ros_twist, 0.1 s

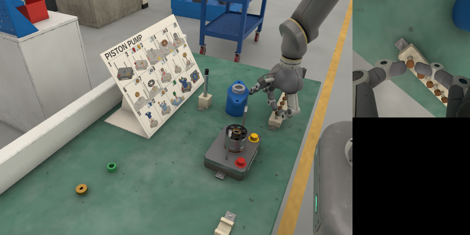R 240 -405 49, 0 0 -100, 64 -77 0, 13, tips 0 -20 157, 30 124 157, 0 16 160, -30 123 159. Base. Camera 270 418 609, 30 -73 -61, -93 -37 -1

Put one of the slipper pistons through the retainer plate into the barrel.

twist: {linear: {x: 0.000, y: 0.000, z: 0.000}, angular: {x: 0.00, y: 0.00, z: 0.00}}
gripper: {position: 0.004}
thumb: {thumb_x: 0.000, thumb_y: 0.000, thumb_z: 0.000}
index: {index_x: 0.000, index_y: 0.000, index_z: 0.000}
middle: {middle_x: 0.000, middle_y: 0.000, middle_z: 0.000}
ring: {ring_x: 0.000, ring_y: 0.000, ring_z: 0.000}
cmd_vel: {linear: {x: 0.000, y: 0.000}, angular: {z: 0.00}}
